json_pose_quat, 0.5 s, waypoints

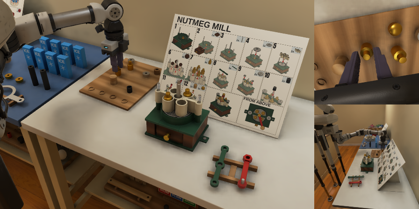R 820 -51 48, 0 0 -100, 99 -16 0, 26. Base. Camera -114 -543 645, 75 27 -60, 33 -95 -1
{"arm": {"position": [0.820, -0.051, 0.048], "rotation": [0.000, -0.763, -0.647, 0.000], "gripper": 0.026}, "base": [0.000, 0.000, 0.000]}

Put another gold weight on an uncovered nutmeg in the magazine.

{"arm": {"position": [0.820, -0.051, 0.047], "rotation": [-0.001, -0.765, -0.644, -0.002], "gripper": 0.000}}
